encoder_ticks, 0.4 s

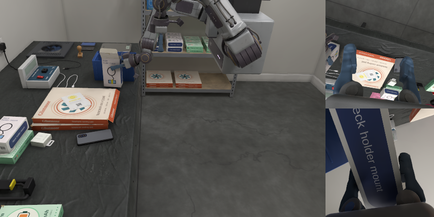R joints 107 17 12 100 7 62 -10, 530 -266 138, 93 -15 -34, 17 99 1, 59. L joints 144 -8 67 93 52 -51 18, 308 -47 326, 0 0 -100, 0 100 0, 72. Torso joints 486. Base. Camera 376 1086 726, -7 -84 -53, -100 6 4
3269,2237,2186,3182,2122,2758,1935,59,3681,1953,2810,3111,2644,1472,2257,72,486,0,0,2048

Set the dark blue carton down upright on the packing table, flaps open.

3212,2222,2187,3137,2116,2770,1937,57,3680,1953,2810,3111,2643,1472,2257,72,486,0,0,2048
